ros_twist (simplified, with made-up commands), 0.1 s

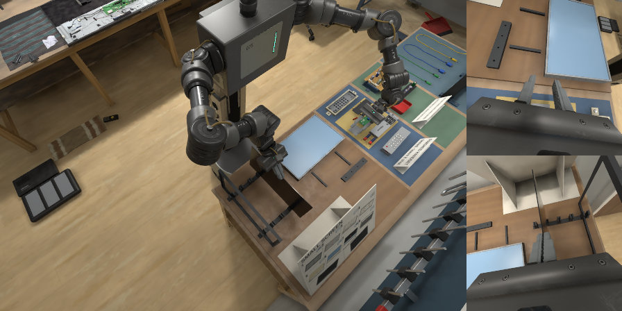R 532 -235 241, 63 1 -77, 1 -100 0, 2. L 572 294 97, -6 -71 -71, -100 8 0, 34. Base. Camera 689 -577 1121, -36 26 -90, 64 77 -3

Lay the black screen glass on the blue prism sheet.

right_twist: {linear: {x: -0.011, y: 0.082, z: 0.085}, angular: {x: 0.11, y: 0.11, z: 0.43}}
right_gripper: {position: 0.003}
left_twist: {linear: {x: 0.000, y: 0.000, z: 0.000}, angular: {x: 0.00, y: 0.00, z: 0.00}}
left_gripper: {position: 0.034}
cmd_vel: {linear: {x: 0.000, y: 0.000}, angular: {z: 0.00}}
